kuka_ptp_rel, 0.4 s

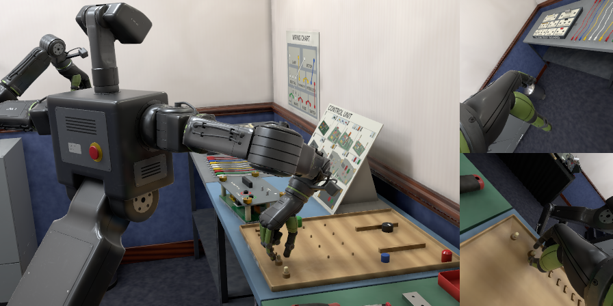R joints 85 105 -109 122 104 -98 -138, 136 -427 34, -2 1 -100, -90 44 2, 10, tips 15 29 125, 15 64 125, 6 44 74, -10 40 66, -21 39 60. L joints 107 104 -64 117 86 -99 29, 298 500 322, 0 0 -100, -94 -35 0, 96, tips 15 12 123, 21 -106 124, 4 -106 125, -13 -107 122, -28 -104 102. Torso joints 357. Base. Camera -821 -1066 579, 75 61 -25, 62 -78 -5

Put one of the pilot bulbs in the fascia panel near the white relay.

R: GRIP(0.0)
R: SET_thumb({thumb_x 0.0, thumb_y 5.4, thumb_z -0.1})
R: SET_index({index_x 1.4, index_y -5.2, index_z 0.1})
